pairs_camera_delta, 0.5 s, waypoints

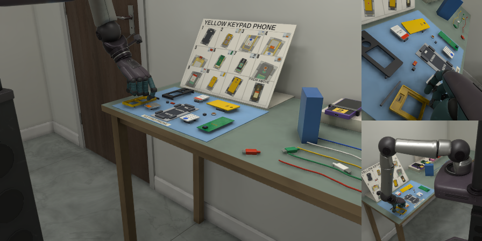R -129 -73 1137, 2 90 44, 78 26 -57, 33, tips 15 14 109, 15 80 110, 6 44 74, -10 40 66, -22 40 60. Base. Camera 366, -2 -93 -37

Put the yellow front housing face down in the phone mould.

position x=+2 y=+14 z=+9 rotation rx=-3.3 ry=+0.2 rz=-0.2 grip=+1 thumb thumb_x=+0 thumb_y=+0 thumb_z=+0 index index_x=+0 index_y=+0 index_z=+0 middle middle_x=+0 middle_y=+0 middle_z=+0 ring ring_x=+0 ring_y=+0 ring_z=-1 little little_x=+1 little_y=-1 little_z=+0 | base forward=+0 left=+0 turn_left=+0.0
